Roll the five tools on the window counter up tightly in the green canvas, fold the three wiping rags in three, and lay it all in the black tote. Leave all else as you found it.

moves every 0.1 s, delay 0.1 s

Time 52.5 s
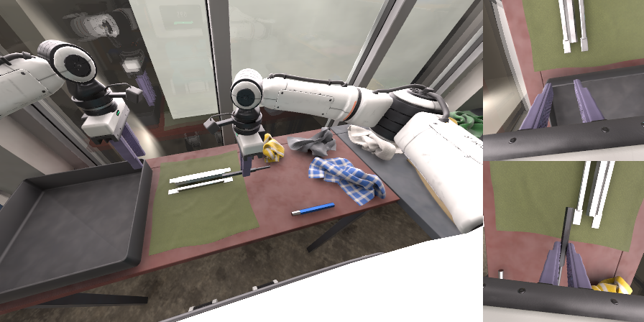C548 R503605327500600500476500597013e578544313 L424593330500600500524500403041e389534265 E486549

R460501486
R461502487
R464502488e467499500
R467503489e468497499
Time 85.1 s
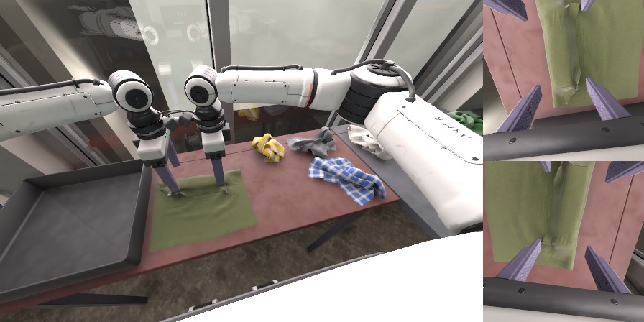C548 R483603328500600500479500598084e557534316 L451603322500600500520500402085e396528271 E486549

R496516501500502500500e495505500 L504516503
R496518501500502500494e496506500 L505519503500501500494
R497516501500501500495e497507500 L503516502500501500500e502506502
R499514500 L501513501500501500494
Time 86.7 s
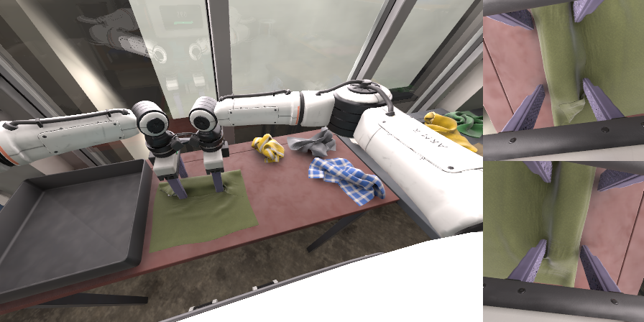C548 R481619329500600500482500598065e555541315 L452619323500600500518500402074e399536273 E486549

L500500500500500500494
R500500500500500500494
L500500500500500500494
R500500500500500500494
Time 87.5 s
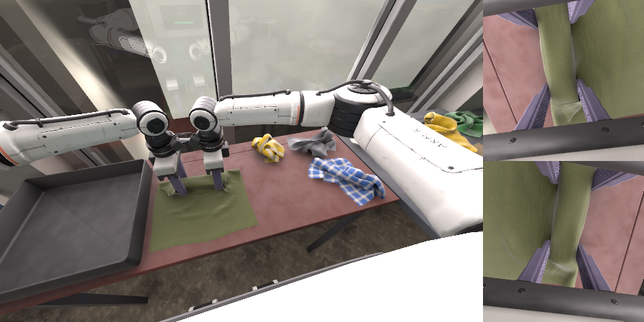C548 R481619329500600500482500598048e555541315 L452619323500600500518499402050e399536273 E486549

R500500500500500500494 L500501500501500500494
hold
R500500500500500500494 L499500501500500501494
hold
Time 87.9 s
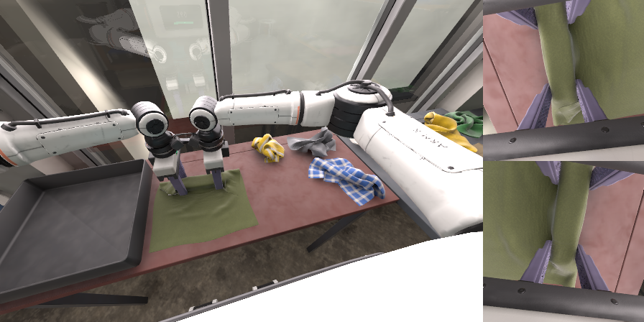C548 R481619329500600500482500598044e555542315 L452619323501600500518500402045e398536273 E486549

hold
hold
hold
R500499501506500501500 L499499501506499502500
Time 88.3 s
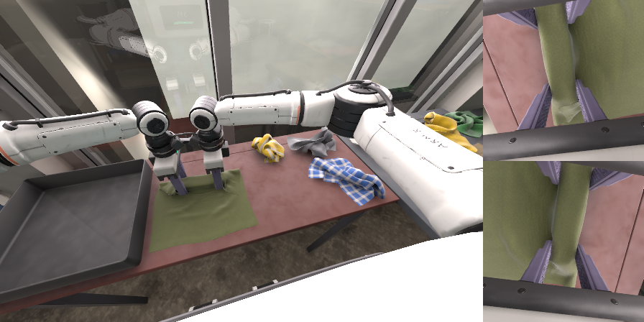C548 R481619329500600500482500598044e555542315 L452619323500600500518500402045e399536273 E486549

R500497502512499503500 L499497502511499503500
R500495502513499503500 L499496502513499504500
R500495502513499503500 L499496502513499504500
R500495502513499503500 L499495502513499504500
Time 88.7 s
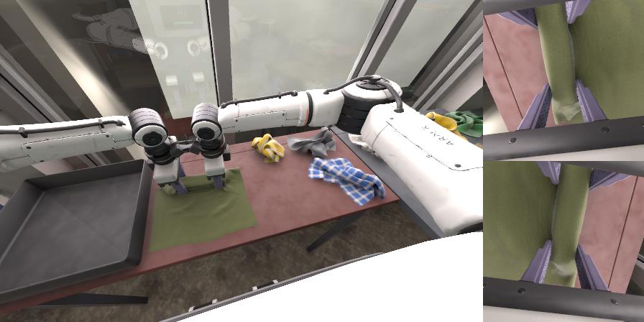C548 R481617329496599516482483597043e558540315 L452617324496599516518516403044e396534271 E486549

R500495502513499503504 L499495501513499503500e496493496
R500496502513499503504e502492501 L499496501513499503494
R499496502513499503504 L500496501513499503500
R499496501513499503500 L500496501513499503500
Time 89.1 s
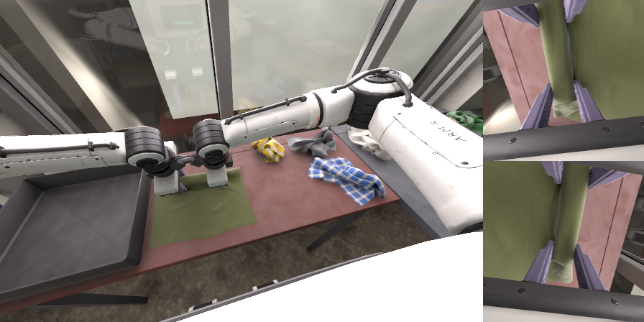C548 R481615330491593536482463591037e560536316 L452615324491593535518536409039e393532269 E486549

R500496501513499503494 L500496500513500504494
R500496501513499503500 L500497500513500504494
R500497501513500503494 L500497500513499503500
R500497501514500503500 L500498499513499503494
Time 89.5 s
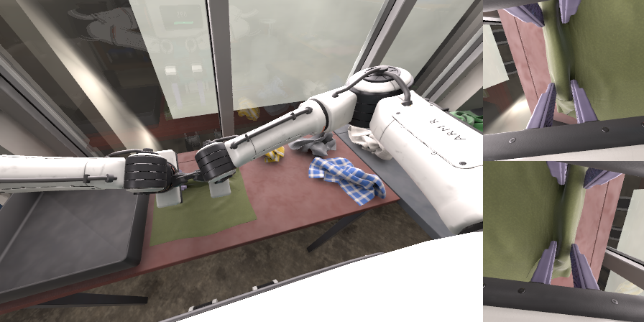C548 R481613331487583553483445582022e559536316 L452613325487584553517555418030e393533268 E486549

R500497501514499503494 L500497499514500503500
R500498500513499503500 L500497500514500503494
R500498500513500503494 L500497500513499503500
R500497499513500502500 L500497500513499503494e508510506
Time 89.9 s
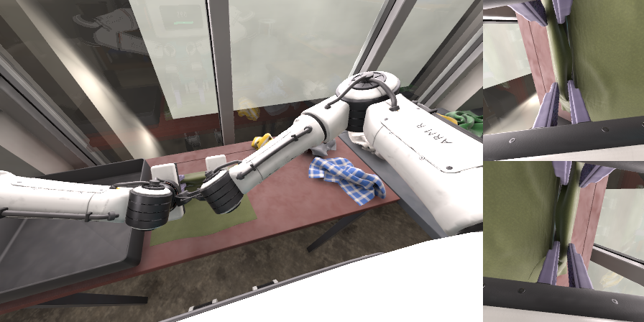C548 R481612331483570569485429569015e557538316 L452612324483570569515571432017e393537269 E486549

R500497500514500502500 L500498499513500503500
R500497499514500503500 L500498498513500503495
R500498499513499503500 L500498499513499503500
R500497500513499503500e484508496 L500498499514499503495
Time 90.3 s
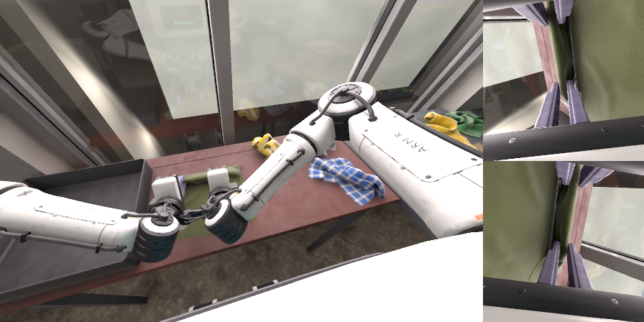C548 R481611331480554582488416552015e551542315 L452611324480554582512584447014e397543271 E486549

R500498499512500503500 L500498499513500503500
R500499499508500501500 L500498499508500502500
hold
R500500500
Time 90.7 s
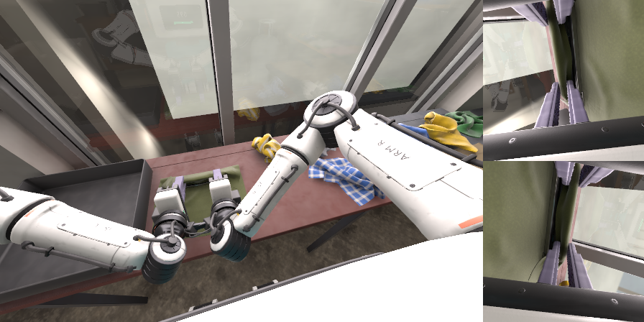C548 R481610330478540589490408539015e545546313 L452610323478541589510591461014e401549273 E486549

hold
hold
R500500500499500500500 L500500500499500500500
R500500501493500498500 L500500500493500498500e497489499
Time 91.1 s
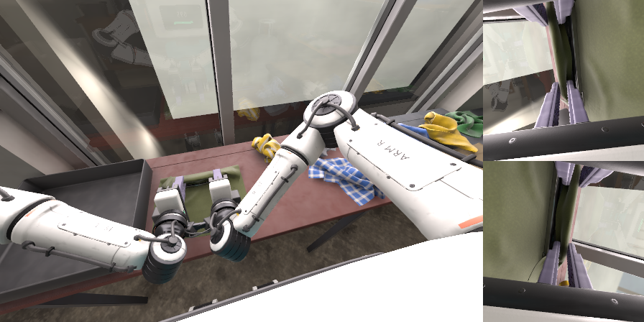C548 R481610330478541589490409539015e545546313 L452610323478541589510591460014e401549273 E486549

R500500501487500497500 L500500501487500497500
R500500501485500496500 L500500501485500496500
R500500501485500496500 L500500500485500496500
R500500501484500496500 L500499501485500496500
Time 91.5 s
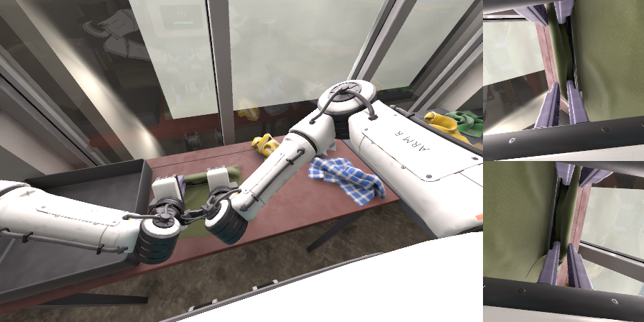C548 R481610331481557580486418556015e550541315 L452610324480557579514582444014e397543272 E486549

R500500501484500496500 L500499501485500496500
R500500501485500496500 L500501501485500496500
R500501500486500497500e509490501 L499502501486500496500e496493498
R499502501487500497500e505494500 L499502501486500496500e496487496
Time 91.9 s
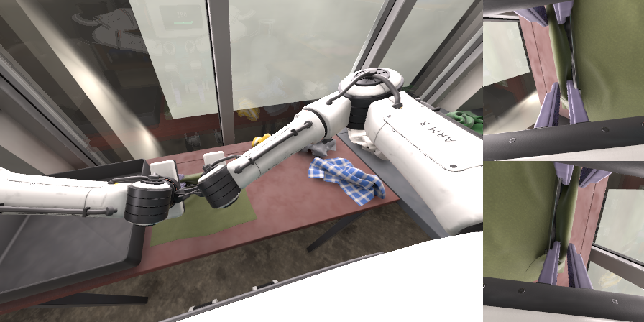C548 R481610331485575564482434573015e557536316 L452611324484575564518566427014e393536269 E486549

R499503501487500497500 L500503501486500496500
R500504501486500497500 L501503501487500496500
R500504501486499497500 L500503501487500496500
R500502501487499497500 L500502500486500496500
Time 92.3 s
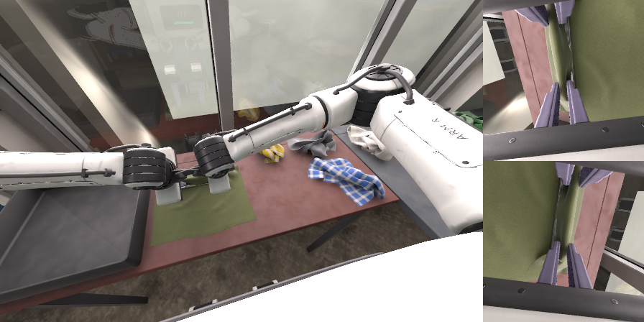C548 R481612332488588547479452585015e560535316 L452612325488587547521548415014e392532268 E486549

R500502500487500496510 L500502500487500496510
R500502500492500497507 L500501501493500498508
L500500500498500499500
hold
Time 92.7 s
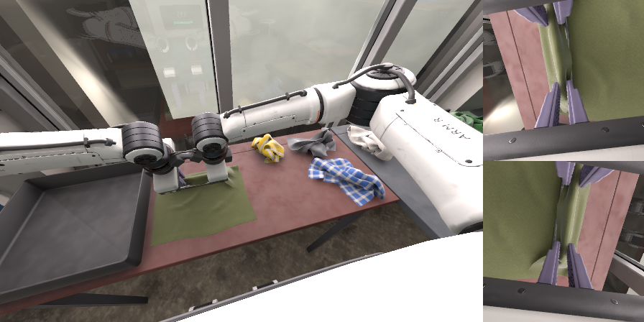C548 R481613332492594533477466591017e560535316 L452613325492594533522534409015e393531268 E486549

hold
hold
R500499500
R500498500 L500499500
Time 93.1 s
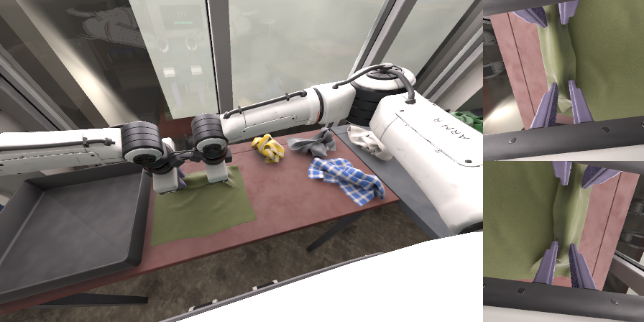C548 R481613332492594533477466591022e560535316 L452613325492594533523534409022e393531268 E486549

R500497499500500500504 L500497499500500500504
R501495499 L500495499
R501493498499501500509e502494500 L501493498500500500509
R501490496497500500500e501491499 L502490496498500500500
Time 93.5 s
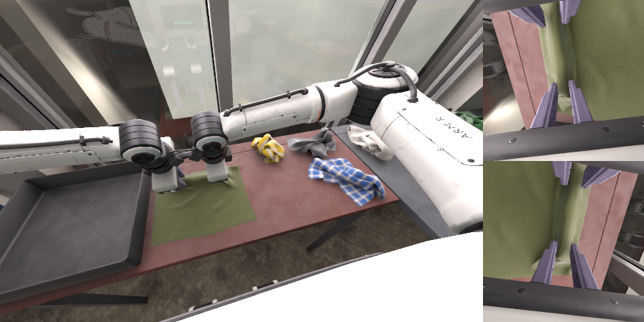C548 R481611331492594533477466591031e560534316 L452611324492594533523534409022e392531268 E486549

R502487493496500499505 L502487493495500499506e501489499
R503483490495500498500 L502483490494500499500e501486499
R503480489495500499500 L503480490495500499500
R502488493 L502489492496500499500
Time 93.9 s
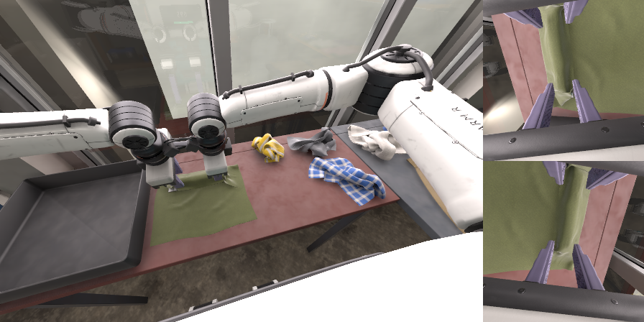C548 R482604328493596527477472593036e560529315 L453604321493596527523528407035e393526268 E486549

R500496498499500499500
R499500500
hold
L500499500
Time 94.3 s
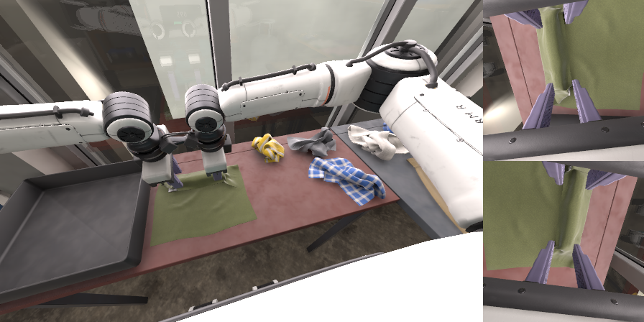C548 R482602327494597525477474594036e560528315 L453602320494597525523526406035e392525267 E486549

hold
R502500499499504501500 L499500498500496499500
R506500497498511501500 L497501494499489498500
R508500495497515501500 L496500490498485498500
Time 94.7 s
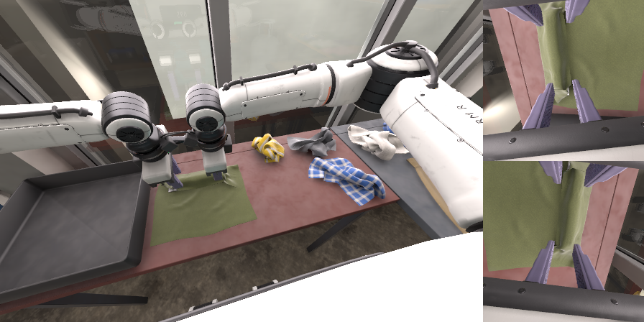C548 R483602326494597525481475595036e561528315 L453602319494597524528525407035e392525267 E486549

R509500493497517502500 L495500489498484498500
R509500492497517502497 L496500489498483497500
R508500492497517501500 L497500488498483497500
R508500492497517501500 L498501488498483497497
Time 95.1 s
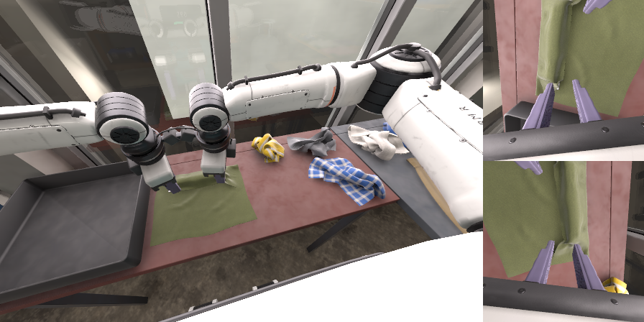C548 R486602323498598521507479598036e562529315 L451602314492598520551521417035e391525266 E486549

R507501491497517501500 L498501488498483497500
R508501490496517501500 L498500487498483498500e497497497
R507501489496516502500 L498500487498483498500e497498497
R507500489497516502500 L499500487497484497500e496499496
